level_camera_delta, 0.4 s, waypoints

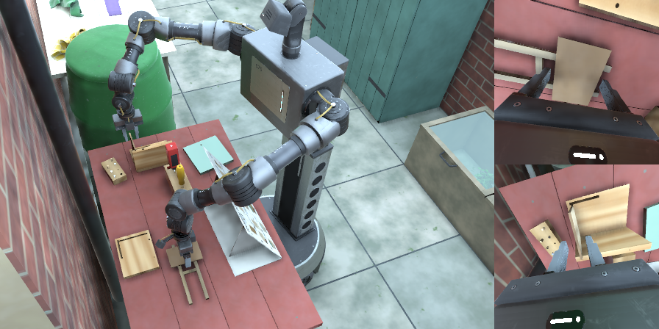R -427 1419 1377, 1 100 0, 93 0 38, 34. L -176 1551 909, 0 100 0, -35 0 94, 94. Base. Camera 1576, 3 75 66, 100 -4 0

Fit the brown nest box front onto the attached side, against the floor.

R500500500500500500500 L500500500500500500463 B500500501
